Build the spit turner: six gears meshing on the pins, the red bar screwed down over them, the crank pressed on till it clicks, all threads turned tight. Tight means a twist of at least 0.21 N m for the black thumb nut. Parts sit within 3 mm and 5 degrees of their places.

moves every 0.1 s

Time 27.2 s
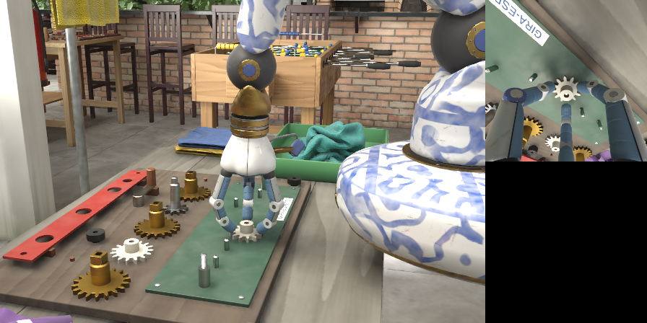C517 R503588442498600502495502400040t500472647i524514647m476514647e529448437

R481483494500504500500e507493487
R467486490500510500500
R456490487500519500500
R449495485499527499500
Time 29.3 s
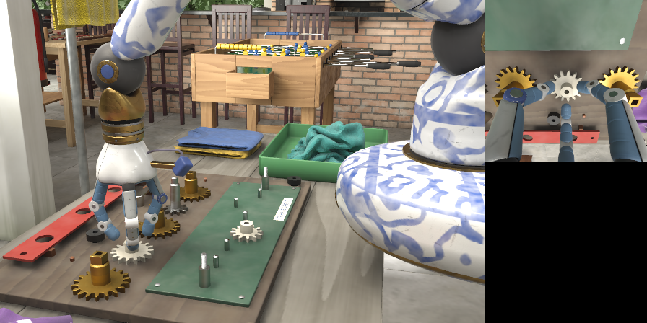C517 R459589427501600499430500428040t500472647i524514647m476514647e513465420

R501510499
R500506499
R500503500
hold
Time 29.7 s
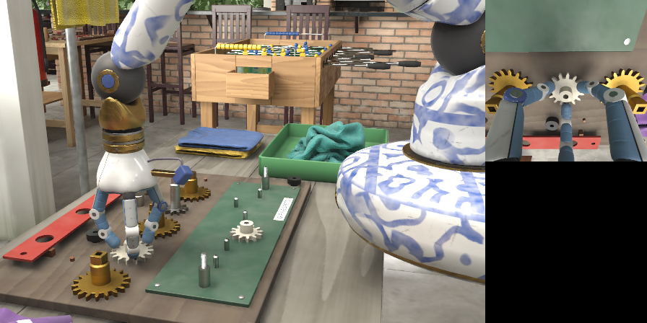C517 R459591427501600499430500428040t500472647i524514647m476514647e511467420

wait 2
Rt500506500i495498500m504497500
hold
Rt500506500i495498500m504497500
Rt500506500i495497500m504498500
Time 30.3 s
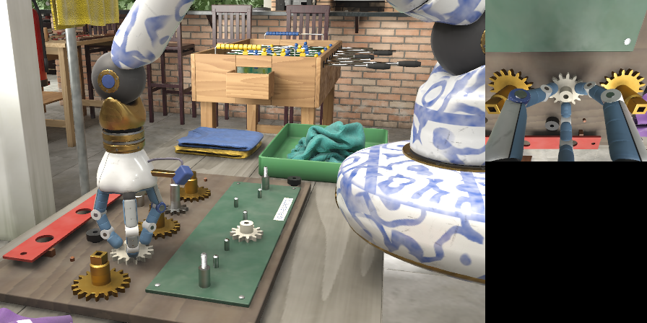C517 R459591427501600499430500428030t500477647i520512647m479512647e511467420

Rt500506500i496497500m504498500
Rt500506500i496497500m504498500
Rt500506500i495497500m504497500
Rt500506500i495497500m504497500
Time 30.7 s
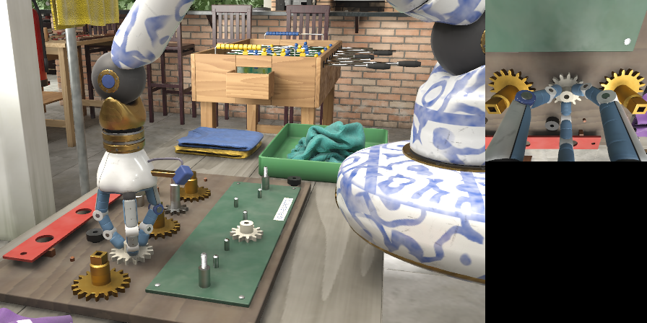C517 R459591427501600499430500428019t500484647i516509647m483510647e511467420

Rt500501500i499500500m502499500
Rt500506497i493496496m506497497
R500500500t500511494i487492492m513493493
Rt500515492i483490489m517490490
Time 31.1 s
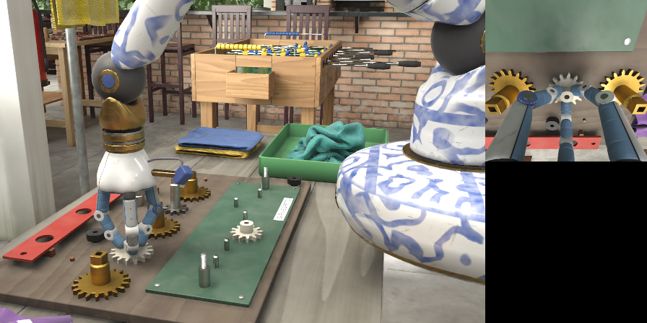C517 R459591427501600499430500428016t500486647i514508647m485509646e511467420

R500496500t500514493
R500491500t500513493
R503483503m515492491
R508474508
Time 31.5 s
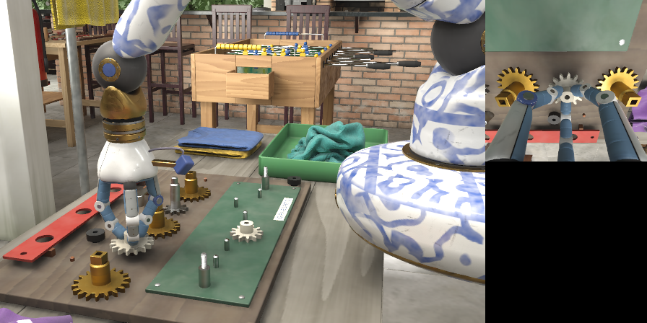C517 R460586428501600499430500428015t500486646i514509646m485508646e513464421

R515471516499499500500
R523474526499498500500
R530481534500497500500e520478515
R533488537500496499500
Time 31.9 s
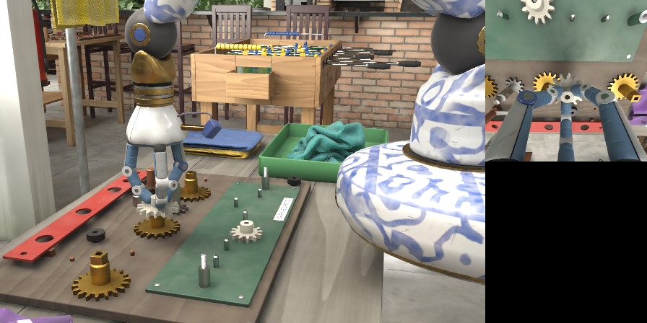C517 R470576440500600499433499426015t500487646i514509646m486508646e522454427

R534494538500495499500
R535498540500494499500
R535500539501494499500
R534501538501494500500
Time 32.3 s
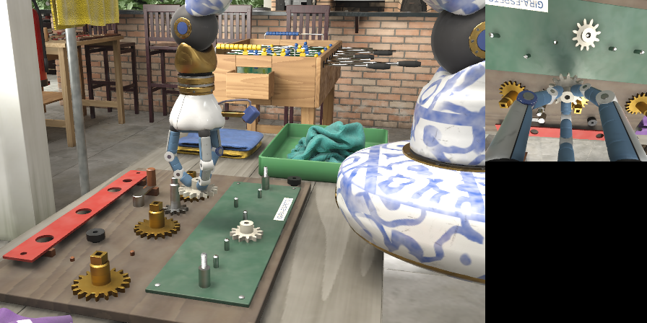C517 R484576457501600499439500420015t500487646i514509646m486508646e528448436

R533504537500495500500
R531506534500497499500
R526509529500498499500
R518512521
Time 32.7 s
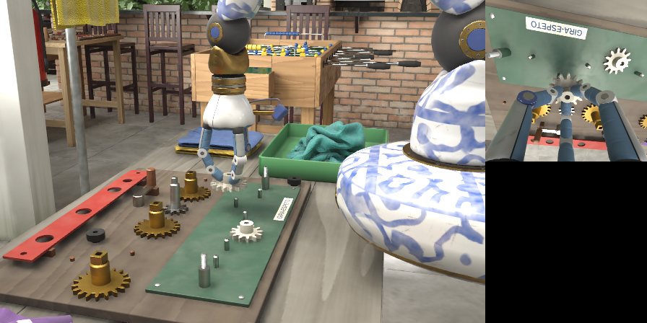C517 R496579470500600498443499418015t500487646i514509646m486508646e532447446

R512513513
R505511506
R501507502
R500503500
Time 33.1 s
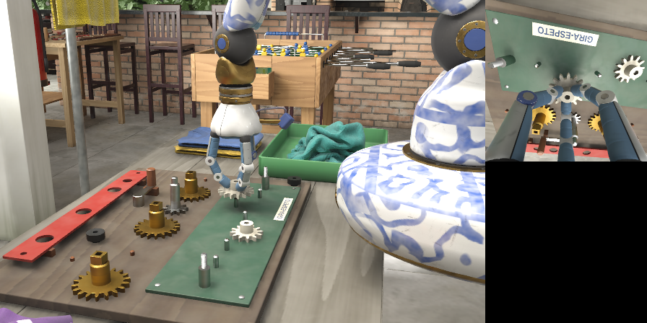C517 R498583473501600498443499418015t500487646i514509646m486508646e531449450

hold
Rt500512494i484489491m515493492
hold
hold
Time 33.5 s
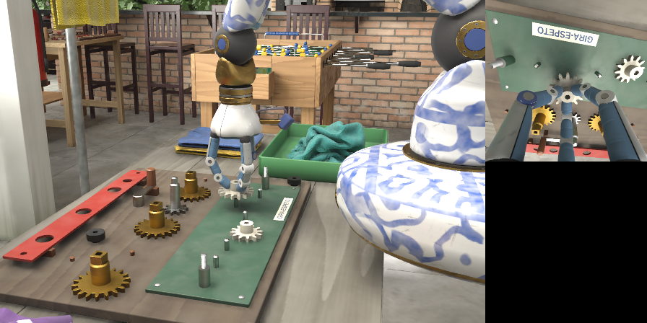C517 R498583473501600499443499418015t500487646i515508647m486509646e531449450

R500501500
R500502501
R499505501500501500500
R499507501501502500500
